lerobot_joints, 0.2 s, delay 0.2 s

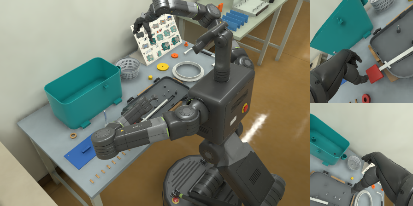R joints 125 22 -80 85 -100 95 -119, 551 -57 1127, 0 0 -100, 100 0 0, 96, tips 15 -12 123, 21 106 124, 4 106 125, -13 107 122, -28 104 102. L joints 91 61 -105 138 34 -74 87, 408 196 778, 0 0 -100, -100 2 0, 32, tips 15 -15 125, 15 -80 125, 6 -44 75, -10 -40 66, -21 -39 59. Torso joints 194. Base. Camera -299 823 1848, 46 -53 -71, -75 -66 0
{"right_j1.pos": 125.0, "right_j2.pos": 22.3, "right_j3.pos": -80.1, "right_j4.pos": 85.0, "right_j5.pos": -100.2, "right_j6.pos": 94.9, "right_j7.pos": -118.5, "right_grip.pos": 100, "right_thumb_x.pos": 14.9, "right_thumb_y.pos": -12.0, "right_thumb_z.pos": 123.1, "right_index_x.pos": 21.1, "right_index_y.pos": 105.6, "right_index_z.pos": 124.2, "right_middle_x.pos": 3.9, "right_middle_y.pos": 106.3, "right_middle_z.pos": 125.3, "right_ring_x.pos": -12.5, "right_ring_y.pos": 106.7, "right_ring_z.pos": 121.6, "right_little_x.pos": -28.1, "right_little_y.pos": 104.4, "right_little_z.pos": 102.2, "left_j1.pos": 91.3, "left_j2.pos": 60.6, "left_j3.pos": -104.7, "left_j4.pos": 137.5, "left_j5.pos": 33.9, "left_j6.pos": -73.7, "left_j7.pos": 87.2, "left_grip.pos": 33, "left_thumb_x.pos": 15.2, "left_thumb_y.pos": -15.3, "left_thumb_z.pos": 124.7, "left_index_x.pos": 15.1, "left_index_y.pos": -80.0, "left_index_z.pos": 125.5, "left_middle_x.pos": 6.0, "left_middle_y.pos": -43.9, "left_middle_z.pos": 74.6, "left_ring_x.pos": -10.0, "left_ring_y.pos": -40.5, "left_ring_z.pos": 66.3, "left_little_x.pos": -21.3, "left_little_y.pos": -38.9, "left_little_z.pos": 59.3, "t1.pos": 193.6, "forward.pos": 0.0, "left.pos": 0.0, "turn_left.pos": 0.0}

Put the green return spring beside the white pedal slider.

{"right_j1.pos": 125.0, "right_j2.pos": 22.3, "right_j3.pos": -80.1, "right_j4.pos": 84.9, "right_j5.pos": -100.2, "right_j6.pos": 94.8, "right_j7.pos": -118.6, "right_grip.pos": 100, "right_thumb_x.pos": 14.9, "right_thumb_y.pos": -12.0, "right_thumb_z.pos": 123.1, "right_index_x.pos": 21.1, "right_index_y.pos": 105.6, "right_index_z.pos": 124.3, "right_middle_x.pos": 3.9, "right_middle_y.pos": 106.3, "right_middle_z.pos": 125.3, "right_ring_x.pos": -12.6, "right_ring_y.pos": 106.7, "right_ring_z.pos": 121.6, "right_little_x.pos": -28.2, "right_little_y.pos": 104.3, "right_little_z.pos": 102.2, "left_j1.pos": 91.9, "left_j2.pos": 75.9, "left_j3.pos": -105.5, "left_j4.pos": 132.9, "left_j5.pos": 36.8, "left_j6.pos": -60.0, "left_j7.pos": 73.9, "left_grip.pos": 25, "left_thumb_x.pos": 15.2, "left_thumb_y.pos": -21.4, "left_thumb_z.pos": 124.7, "left_index_x.pos": 15.2, "left_index_y.pos": -72.3, "left_index_z.pos": 125.5, "left_middle_x.pos": 5.8, "left_middle_y.pos": -44.0, "left_middle_z.pos": 74.4, "left_ring_x.pos": -10.1, "left_ring_y.pos": -40.4, "left_ring_z.pos": 65.8, "left_little_x.pos": -20.7, "left_little_y.pos": -39.1, "left_little_z.pos": 59.6, "t1.pos": 193.7, "forward.pos": 0.0, "left.pos": -0.1, "turn_left.pos": 0.0}
